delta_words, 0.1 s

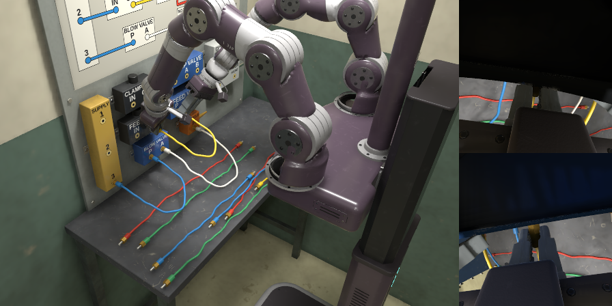R -128 670 1145, -60 79 -14, 49 50 71, 13. L -202 669 1040, -15 86 50, 53 -35 77, 13. Base. Camera 1693, 2 59 81, 100 -3 0

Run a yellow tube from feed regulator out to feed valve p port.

R left 8 up 1 away 6 tipaway 0 close 13 L left 6 up 1 away 4 tipaway 0 close 13 B500500500
